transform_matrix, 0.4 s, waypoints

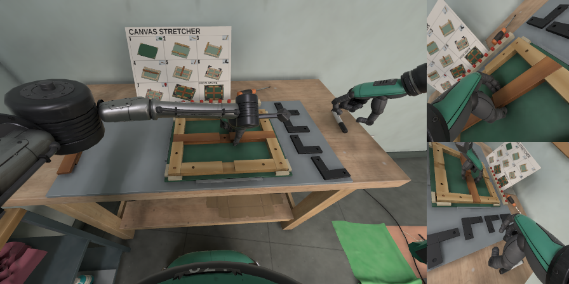R 462 -433 133, -1 0 -100, 71 70 0, 23, tips 16 20 106, 17 73 108, 6 43 74, -10 41 66, -21 39 60. L 493 -101 37, -1 4 -100, -100 -1 1, 41, tips 15 -18 124, 23 -75 125, 6 -75 125, -10 -43 56, -22 -42 51. Base. Head -3 46. Camera 113 -5 463, 64 -4 -77, -5 -100 0
right matrix: -0.703 0.711 -0.007 0.462 0.711 0.703 0.000 -0.433 0.005 -0.005 -1.000 0.133; gripper: 0.023; thumb: 0.016 0.020 0.106; index: 0.017 0.073 0.108; middle: 0.006 0.043 0.074; ring: -0.010 0.041 0.066; little: -0.021 0.039 0.060
left matrix: 0.007 -1.000 -0.006 0.493 -0.999 -0.007 0.045 -0.101 -0.045 0.006 -0.999 0.037; gripper: 0.041; thumb: 0.015 -0.018 0.124; index: 0.023 -0.075 0.125; middle: 0.006 -0.075 0.125; ring: -0.010 -0.043 0.056; little: -0.022 -0.042 0.051
base: 0.000 0.000 0.000
head: -0.055 0.796

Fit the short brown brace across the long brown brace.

left matrix: -0.058 -0.998 -0.004 0.493 -0.997 0.058 0.046 -0.075 -0.045 0.007 -0.999 0.077; thumb: 0.015 -0.019 0.124; index: 0.024 -0.075 0.125; middle: 0.006 -0.074 0.125; ring: -0.010 -0.042 0.060; little: -0.021 -0.040 0.054
head: -0.053 0.794
